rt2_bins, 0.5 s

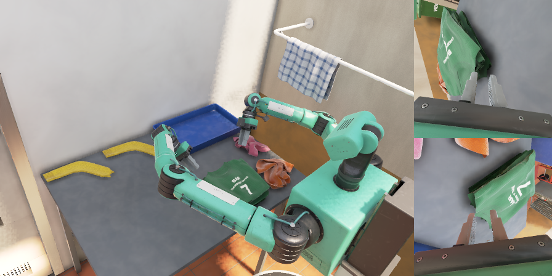R 589 -145 138, -32 51 -79, -84 23 49, 25. L 636 115 88, -66 -38 -65, 56 33 -76, 20. Base. Camera -153 866 1100, 55 -57 -61, -67 -74 9

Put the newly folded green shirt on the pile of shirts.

0 153 143 117 116 185 130 196 128 128 128 128 128 128 208 128 128 128
